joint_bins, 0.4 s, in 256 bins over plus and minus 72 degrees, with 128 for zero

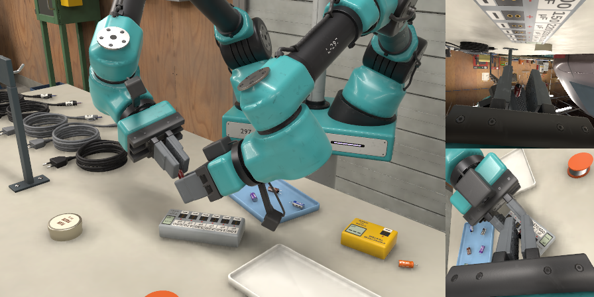R joints -3 49 75 56 41 -90, 774 -80 118, 39 78 -49, 82 -54 -21, 8. L joints -12 65 53 44 63 73, 775 -57 83, -2 -86 -52, 99 -8 9, 22. Camera 1389 225 435, -86 -32 -39, -35 94 -1

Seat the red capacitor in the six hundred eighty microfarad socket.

128 128 128 128 128 128 0 129 127 129 126 128 129 185
